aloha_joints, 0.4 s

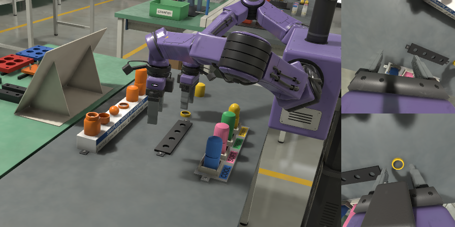R joints 115 30 53 108 -55 -72 87, 462 -109 54, 0 0 -100, 0 -100 0, 60. L joints 146 57 36 116 -40 -91 -99, 446 280 171, 0 0 -100, 21 -98 0, 80. Torso joints 704. Base. Camera 70 1294 682, 28 -86 -42, -93 -35 9
[2.543, 1.001, 0.632, 2.026, -0.694, -1.593, -1.721, 0.85, 2.005, 0.527, 0.920, 1.877, -0.954, -1.264, 1.511, 0.64, 0.704, 0.000, 0.000, 0.000]

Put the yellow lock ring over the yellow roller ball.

[2.542, 1.000, 0.632, 2.025, -0.693, -1.593, -1.721, 0.85, 2.001, 0.524, 0.918, 1.873, -0.957, -1.258, 1.509, 0.64, 0.704, 0.000, 0.000, 0.000]
